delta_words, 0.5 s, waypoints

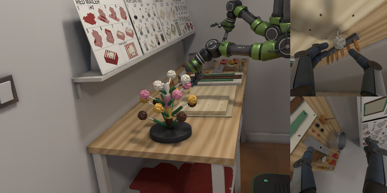R 487 199 1961, -44 52 73, -26 -86 44, 126, tips 0 -75 146, 12 74 147, -12 74 147. L 175 381 1419, -36 85 39, -90 -19 -40, 51, tips 0 35 145, 12 -34 147, -12 -33 146. Base. Camera 507, -4 29 96, 99 12 0

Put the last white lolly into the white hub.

R right 0 tipaway 0i500500500m500500500 L left 2 down 1 near 2 open 1t500500500i500500500m500500500
